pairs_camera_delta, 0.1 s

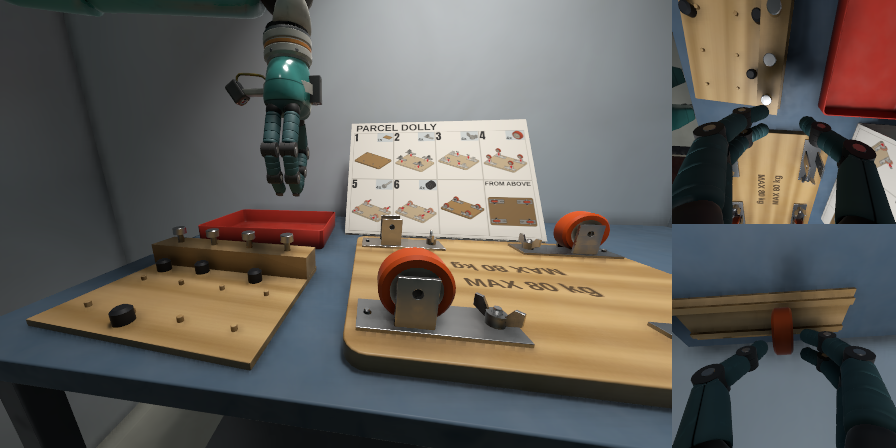R 749 23 229, 39 90 19, 14 -26 96, 36, tips 0 -27 146, 12 26 147, -12 26 147. L -61 -61 324, -1 97 26, 12 -25 96, 34, tips 0 26 146, 12 -25 147, -12 -25 147. Base. Camera 157, 0 -97 -25

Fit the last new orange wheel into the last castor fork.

R: position x=-1 y=+10 z=+3 rotation rx=-0.2 ry=-0.5 rz=+0.1 grip=+1 thumb thumb_x=+0 thumb_y=+0 thumb_z=+0 index index_x=+0 index_y=+0 index_z=+0 middle middle_x=+0 middle_y=+0 middle_z=+0 | L: position x=+0 y=+0 z=+0 grip=+1 thumb thumb_x=+0 thumb_y=+0 thumb_z=+0 index index_x=+0 index_y=+0 index_z=+0 middle middle_x=+0 middle_y=+0 middle_z=+0 | base forward=+0 left=+0 turn_left=+0.0
